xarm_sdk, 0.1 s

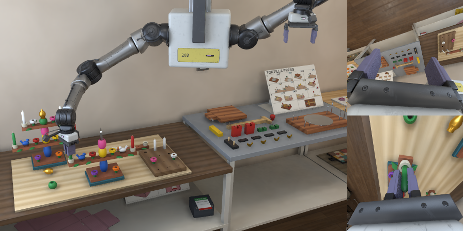R 460 -566 186, 0 0 -100, -66 -75 0, 13. L 405 414 719, 0 0 -100, 0 -100 0, 94. Base. Camera 1999 90 1037, -92 -10 -39, -11 99 0
right.set_servo_cartesian([459.7, -565.9, 186.2, 179.9, 0.3, -41.3])
right.set_gripper_position(118)
left.set_servo_cartesian([405.3, 414.5, 718.7, -180.0, 0.0, 0.1])
left.set_gripper_position(850)
base.move(0.0, 0.0, 0.0)

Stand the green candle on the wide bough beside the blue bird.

right.set_servo_cartesian([459.9, -566.4, 186.4, 179.9, 0.3, -41.3])
right.set_gripper_position(245)
left.set_servo_cartesian([405.1, 414.4, 718.6, -180.0, 0.0, 0.1])
